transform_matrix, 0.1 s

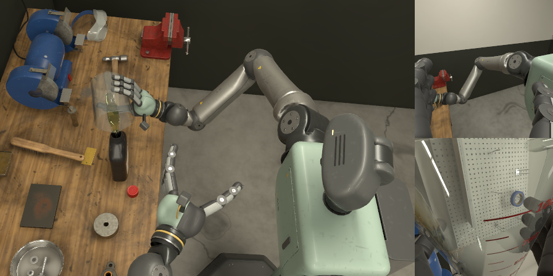R 613 -420 306, 90 9 43, -43 -4 90, 101, tips 0 -61 145, 23 59 147, 0 58 147, -23 58 147. L 347 -30 588, -38 -92 -7, -92 39 -8, 126, tips 0 76 145, 23 -74 147, 0 -74 147, -23 -74 147. Camera 424 362 1335, -9 -53 -84, -99 -2 12
right matrix: -0.094 -0.430 0.898 0.613 0.996 -0.039 0.086 -0.420 -0.001 0.902 0.431 0.306; gripper: 0.101; thumb: 0.000 -0.061 0.145; index: 0.023 0.059 0.147; middle: 0.000 0.058 0.147; ring: -0.023 0.058 0.147
left matrix: -0.098 -0.919 -0.381 0.347 -0.035 0.386 -0.922 -0.030 0.995 -0.077 -0.070 0.588; gripper: 0.126; thumb: 0.000 0.076 0.145; index: 0.023 -0.074 0.147; middle: 0.000 -0.074 0.147; ring: -0.023 -0.074 0.147

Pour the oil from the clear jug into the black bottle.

right matrix: -0.094 -0.444 0.891 0.612 0.994 0.004 0.107 -0.416 -0.051 0.896 0.441 0.310; gripper: 0.087; thumb: 0.000 -0.040 0.147; index: 0.023 0.045 0.148; middle: 0.000 0.044 0.148; ring: -0.023 0.045 0.148
left matrix: -0.099 -0.919 -0.381 0.347 -0.034 0.386 -0.922 -0.029 0.995 -0.078 -0.070 0.588
